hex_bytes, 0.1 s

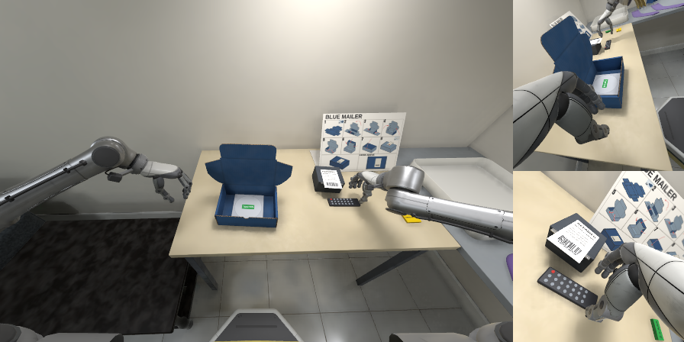R 430 589 452, 0 100 -1, 1 1 100, 64, tips 12 11 134, 25 91 136, 7 91 135, -11 91 131. L -274 487 359, 12 96 -23, -89 0 -46, 29, tips 15 -28 134, 25 -73 135, 7 -73 135, -11 -74 132. Base. Head 0 45. Camera 666, 0 71 71, 100 0 0

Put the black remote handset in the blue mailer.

7FF80287F7E6800800631800800800800800800800800800800800800800800800800800800B85800800800800800800800800800800800800800800800800800
